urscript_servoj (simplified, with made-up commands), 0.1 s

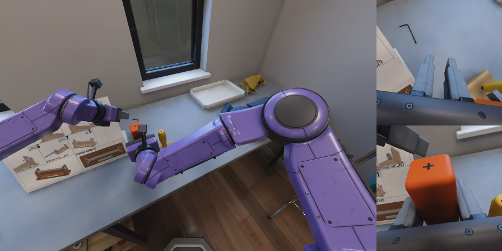R joints 120 -6 65 107 -129 -79 -38, 483 193 209, 86 44 -26, 46 -89 0, 46. L joints 121 76 72 122 59 69 17, 552 266 244, 68 -19 -71, -26 -96 0, 20. Torso joints 686. Base. Head 0 45. Camera 132 1 605, 71 0 -71, 0 -100 0
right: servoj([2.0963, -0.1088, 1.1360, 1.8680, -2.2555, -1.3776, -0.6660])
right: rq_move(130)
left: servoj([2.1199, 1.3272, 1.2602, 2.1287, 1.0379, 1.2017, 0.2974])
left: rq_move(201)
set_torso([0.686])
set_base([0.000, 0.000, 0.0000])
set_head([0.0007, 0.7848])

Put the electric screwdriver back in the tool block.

right: servoj([2.0373, -0.1313, 1.0956, 1.8540, -2.3069, -1.3963, -0.6218])
right: rq_move(157)
left: servoj([2.1196, 1.3282, 1.2598, 2.1309, 1.0364, 1.2011, 0.2989])
